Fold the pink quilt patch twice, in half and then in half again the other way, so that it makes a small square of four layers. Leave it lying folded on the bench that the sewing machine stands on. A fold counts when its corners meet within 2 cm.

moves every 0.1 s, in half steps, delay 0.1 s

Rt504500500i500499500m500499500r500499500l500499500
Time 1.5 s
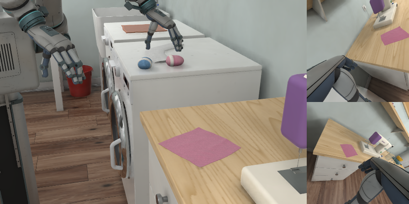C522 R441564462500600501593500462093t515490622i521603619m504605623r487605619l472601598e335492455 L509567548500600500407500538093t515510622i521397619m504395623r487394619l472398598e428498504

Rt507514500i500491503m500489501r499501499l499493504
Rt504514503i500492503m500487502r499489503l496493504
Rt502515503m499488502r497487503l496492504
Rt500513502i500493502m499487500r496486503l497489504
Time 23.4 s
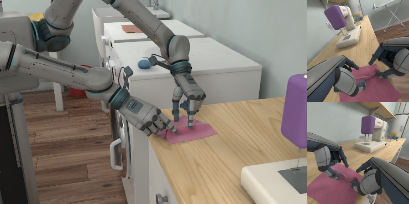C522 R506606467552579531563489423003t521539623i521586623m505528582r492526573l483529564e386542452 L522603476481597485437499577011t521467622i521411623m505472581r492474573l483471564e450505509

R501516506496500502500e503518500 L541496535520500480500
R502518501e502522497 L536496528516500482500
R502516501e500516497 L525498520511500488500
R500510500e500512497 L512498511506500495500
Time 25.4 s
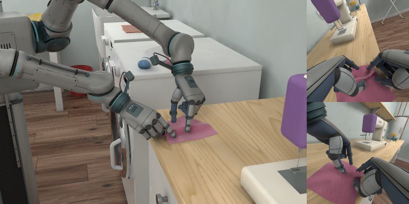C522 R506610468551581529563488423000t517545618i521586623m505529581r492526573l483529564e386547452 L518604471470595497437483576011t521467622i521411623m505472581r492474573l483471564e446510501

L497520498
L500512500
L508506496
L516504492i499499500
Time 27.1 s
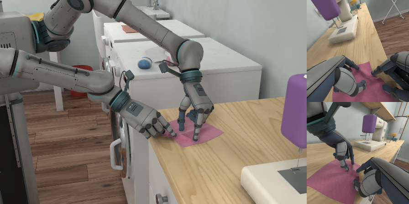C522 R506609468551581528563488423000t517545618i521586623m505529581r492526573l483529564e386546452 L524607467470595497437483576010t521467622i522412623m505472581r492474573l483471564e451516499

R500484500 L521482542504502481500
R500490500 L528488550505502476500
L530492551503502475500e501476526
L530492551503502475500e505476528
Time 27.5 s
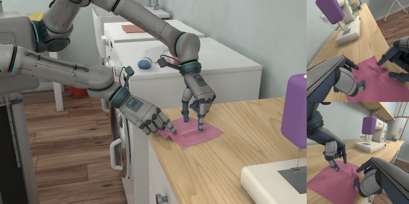C522 R506607468551581528563488423000t517545618i521586623m505529581r492526573l483529564e386544452 L528604476483599499437489577011t521467622i521410623m505472581r492474573l483471564e449512502

L522494541504502481500e503482520
L516496526502502487500
R500500500 L508498513
L502500504501500498500
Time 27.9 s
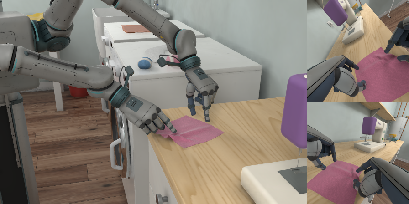C522 R506606468551581529563488423000t517545618i521586623m505529581r492526573l483529564e386544452 L534602485498600501437498577011t521467622i521410623m505472581r492474573l483471564e450507507

hold
hold
Rt501493504i500498500
Rt503492504
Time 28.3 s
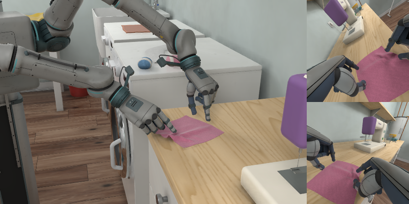C522 R506606468551581529563488423000t517545618i521586623m505529581r492526573l483529564e386544452 L534602485498600502437498577011t521467622i521410623m505472581r492474573l483471564e450507507

Rt503493504i500497500
Ri500496500
Ri500495500
Ri500495500
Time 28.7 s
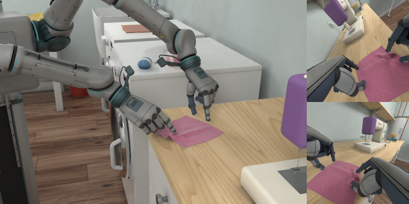C522 R506606468551581529563488423003t520537622i521582623m506529581r492526573l483529564e386544452 L534602485498600502437498577011t521467622i521410623m505472581r492474573l483471564e450507507

Ri500496500
hold
hold
Ri500494500
Ri500492500
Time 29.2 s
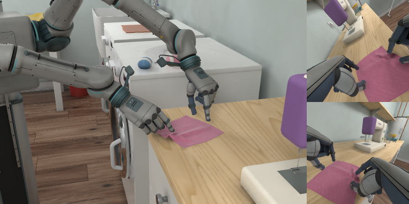C522 R506606468551581529563488423001t521537622i521577623m506529581r492526573l483529564e386544452 L534602485498600502437498577011t521467622i521410623m505472581r492474573l483471564e450507507

hold
hold
hold
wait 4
R505500496497496500500
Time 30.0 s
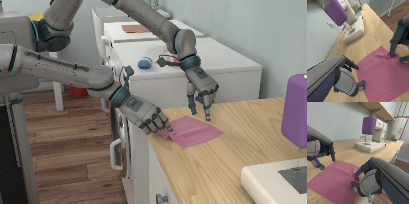C522 R506606468551581529563488423000t521537622i521569623m506529581r492526573l483529564e386544452 L534602485498600502437498577011t521467622i521410623m505472581r492474573l483471564e450507507

R511502491494490498500
R514504488491488499500
R514504488491488499500
R510510493496492499500
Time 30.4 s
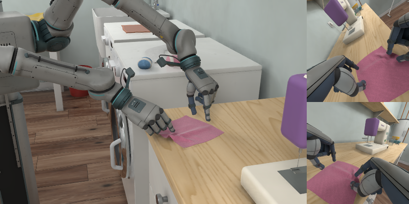C522 R508607467550582528567484427000t521537622i521569623m506529581r492526573l483529564e386546452 L534603485498600502437498577011t521467622i521410623m505472581r492474573l483471564e450507507

R505514496500496500500
R501514498505498504500
R501510498507500507500e501520498
R502506497512500514500e502524501
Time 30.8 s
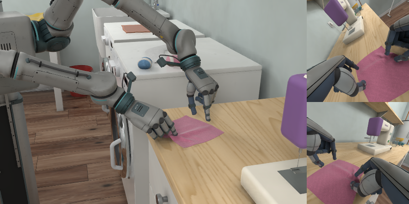C522 R509609466548583530570485431000t521537622i521569623m506529581r492526573l483529564e387548453 L534602485498600502437498577011t521467622i521410623m505472581r492474573l483471564e450507507

R501506496516500516500t500499500
R502506497514500515500t499498501
R503506500513500512500t498496501
Rt497496501
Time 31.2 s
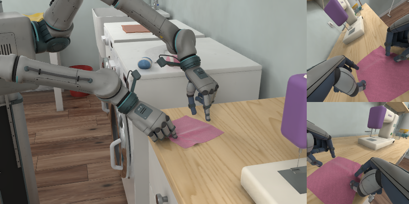C522 R509610465539584538571499430000t523538622i521569623m506529581r492526573l483529564e388552454 L534602485498600502437498577011t521467622i521410623m505472581r492474573l483471564e450508507

Rt496496500
R500504503499500502500t497497500i500502500
Rt499498499i500505500
Rt501499500i499506500
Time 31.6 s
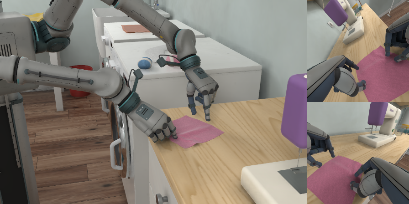C522 R509610465537584541571503430000t521536622i521569623m506529581r492526573l483529564e388554454 L534602485498600502437498577011t521467622i521410623m505472581r492474573l483471564e450508507

Rt502502500i500497500
Rt501505501i501494500
Rt499504501
Rt499502501
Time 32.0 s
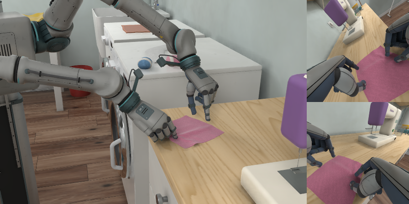C522 R509610465536584541571503430000t522537622i522569623m506529581r492526573l483529564e388554455 L534602485498600502437498577011t521467622i521410623m505472581r492474573l483471564e450508507

Rt497501501
R500504500t496501500
Rt494501499
Rt494500499
Rt495499499
Rt497498499
